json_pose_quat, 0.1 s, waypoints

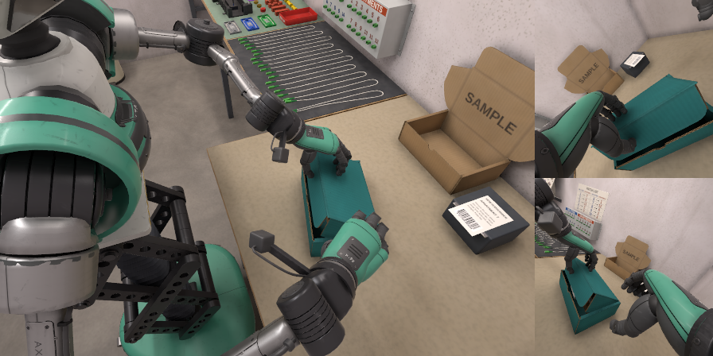R 391 -303 202, 25 41 -88, 86 32 40, 63, tips 15 8 124, 21 85 126, 4 86 125, -12 87 121, -27 89 109. L 464 -100 137, 15 -4 -99, -94 29 -16, 51, tips 14 -14 124, 21 -79 125, 4 -82 125, -13 -78 122, -27 -79 109. Base. Camera 189 -517 693, 20 62 -76, 94 -34 -4
{"right": {"position": [0.391, -0.303, 0.202], "rotation": [0.005, -0.527, -0.812, -0.250], "gripper": 0.063, "thumb": [0.015, 0.008, 0.124], "index": [0.021, 0.085, 0.126], "middle": [0.004, 0.086, 0.125], "ring": [-0.012, 0.087, 0.121], "little": [-0.027, 0.089, 0.109]}, "left": {"position": [0.464, -0.100, 0.137], "rotation": [0.049, -0.591, 0.803, -0.061], "gripper": 0.051, "thumb": [0.014, -0.014, 0.124], "index": [0.021, -0.079, 0.125], "middle": [0.004, -0.082, 0.125], "ring": [-0.013, -0.078, 0.122], "little": [-0.027, -0.079, 0.109]}, "base": [0.000, 0.000, 0.000]}

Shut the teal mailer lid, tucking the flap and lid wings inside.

{"right": {"position": [0.388, -0.308, 0.204], "rotation": [0.007, -0.548, -0.802, -0.237], "thumb": [0.015, 0.007, 0.124], "index": [0.021, 0.086, 0.126], "little": [-0.027, 0.089, 0.110]}, "left": {"position": [0.464, -0.099, 0.127], "rotation": [0.078, -0.588, 0.799, -0.099], "gripper": 0.049, "thumb": [0.015, -0.016, 0.124], "middle": [0.004, -0.080, 0.125], "ring": [-0.013, -0.076, 0.122], "little": [-0.027, -0.077, 0.109]}}
